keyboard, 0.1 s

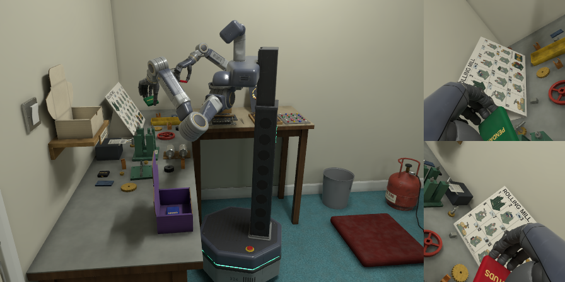R -180 369 2011, -19 97 -15, -77 -24 -60, 45, tips 15 17 124, 21 76 125, 4 77 126, -12 77 122, -27 73 109. L -284 368 1520, -11 97 21, 46 24 -86, 65, tips 14 -7 124, 21 -86 125, 4 -87 125, -12 -84 122, -27 -83 109. Base. Camera 1466, 0 36 93, 100 0 0

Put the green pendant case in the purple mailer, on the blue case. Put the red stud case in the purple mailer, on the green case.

R> s1 x15 thumb -2 0 0 L> s1 x15 B -4 10 0.3
